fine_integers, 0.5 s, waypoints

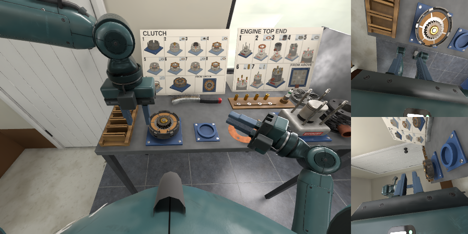R 390 -182 137, 65 76 1, 0 1 -100, 16. L 376 93 153, -1 -1 -100, 1 -100 1, 40. Base. Camera 110 -2 435, 70 -2 -72, -3 -100 0
38969,-18190,13653,-14858,5504,-5461,1568,37616,9327,15330,31348,102,-195,3956,0,0,0

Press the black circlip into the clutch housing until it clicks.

38953,-18174,13598,-14859,5514,-5462,1568,35699,13154,16984,31388,108,-264,3956,16,-16,-4
